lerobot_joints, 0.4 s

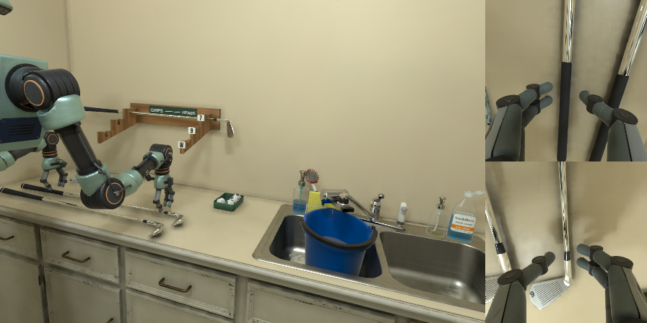R joints 12 11 98 11 -104 1, 494 -292 47, 9 1 -100, 100 2 9, 32, tips 0 -26 146, 12 24 146, -12 24 146. L joints 10 14 100 14 -105 4, 481 307 48, 9 0 -100, -100 -2 -9, 40, tips 0 29 145, 12 -28 147, -12 -28 146. Torso joints 865. Base. Camera -499 -955 510, 93 30 -21, 32 -95 6
{"right_j1.pos": 11.7, "right_j2.pos": 10.6, "right_j3.pos": 98.3, "right_j4.pos": 11.2, "right_j5.pos": -104.4, "right_j6.pos": 0.5, "right_grip.pos": 26, "right_thumb_x.pos": 0.0, "right_thumb_y.pos": -25.5, "right_thumb_z.pos": 145.6, "right_index_x.pos": 11.5, "right_index_y.pos": 24.0, "right_index_z.pos": 146.4, "right_middle_x.pos": -11.5, "right_middle_y.pos": 23.6, "right_middle_z.pos": 146.3, "left_j1.pos": 9.7, "left_j2.pos": 13.7, "left_j3.pos": 100.5, "left_j4.pos": 14.0, "left_j5.pos": -104.8, "left_j6.pos": 3.7, "left_grip.pos": 32, "left_thumb_x.pos": 0.0, "left_thumb_y.pos": 28.8, "left_thumb_z.pos": 145.3, "left_index_x.pos": 11.5, "left_index_y.pos": -28.2, "left_index_z.pos": 146.8, "left_middle_x.pos": -11.5, "left_middle_y.pos": -28.5, "left_middle_z.pos": 146.5, "t1.pos": 865.2, "forward.pos": 0.0, "left.pos": 0.0, "turn_left.pos": 0.0}

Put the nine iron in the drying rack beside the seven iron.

{"right_j1.pos": 14.1, "right_j2.pos": 9.3, "right_j3.pos": 91.4, "right_j4.pos": 9.5, "right_j5.pos": -103.6, "right_j6.pos": -0.8, "right_grip.pos": 17, "right_thumb_x.pos": 0.0, "right_thumb_y.pos": -18.5, "right_thumb_z.pos": 145.6, "right_index_x.pos": 11.5, "right_index_y.pos": 17.5, "right_index_z.pos": 146.4, "right_middle_x.pos": -11.5, "right_middle_y.pos": 18.2, "right_middle_z.pos": 146.2, "left_j1.pos": 12.4, "left_j2.pos": 12.2, "left_j3.pos": 93.2, "left_j4.pos": 12.5, "left_j5.pos": -103.9, "left_j6.pos": 1.9, "left_grip.pos": 23, "left_thumb_x.pos": 0.0, "left_thumb_y.pos": 22.2, "left_thumb_z.pos": 145.3, "left_index_x.pos": 11.5, "left_index_y.pos": -21.3, "left_index_z.pos": 146.8, "left_middle_x.pos": -11.5, "left_middle_y.pos": -21.6, "left_middle_z.pos": 146.5, "t1.pos": 865.2, "forward.pos": 0.0, "left.pos": 0.0, "turn_left.pos": 0.0}
